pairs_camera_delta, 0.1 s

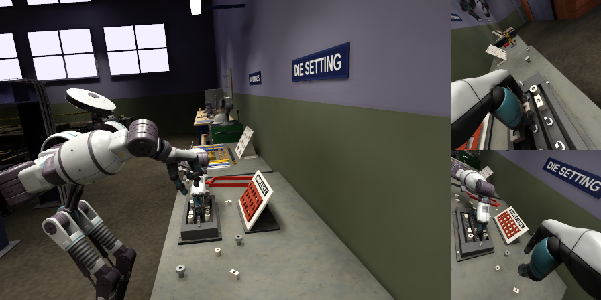R -119 121 948, 22 91 35, 68 -40 62, 16, tips 21 33 153, 23 84 155, 9 54 93. L -124 290 1329, 7 98 18, -11 -17 98, 10, tips 21 -37 153, 23 -80 155, 9 -55 80. Base. Camera 1497, -8 -97 -22

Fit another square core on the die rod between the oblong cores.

R: position x=+0 y=+0 z=+0 grip=-1 thumb thumb_x=+0 thumb_y=+0 thumb_z=+0 index index_x=+0 index_y=+0 index_z=+0 middle middle_x=-1 middle_y=+0 middle_z=+0 | L: position x=+0 y=+0 z=+0 grip=+2 thumb thumb_x=+0 thumb_y=+2 thumb_z=+0 index index_x=-1 index_y=-1 index_z=+0 middle middle_x=+0 middle_y=+0 middle_z=+0 | base forward=+0 left=+0 turn_left=+0.0
